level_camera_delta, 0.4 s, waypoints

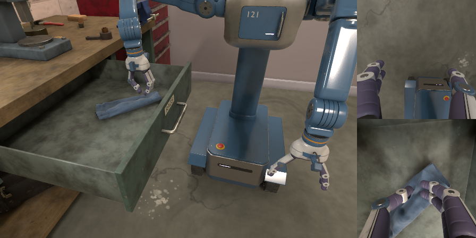R -156 415 773, 6 100 0, 94 -6 -32, 14, tips 0 -16 145, 12 15 147, -12 15 146. L 352 546 427, -2 100 -5, -96 -1 30, 126, tips 0 75 145, 12 -74 147, -12 -74 147. Camera 1085, -2 59 81, 100 3 0

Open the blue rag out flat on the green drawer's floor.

R500524501500500500499t500500500i500500500m500500500 L500500500500500500500
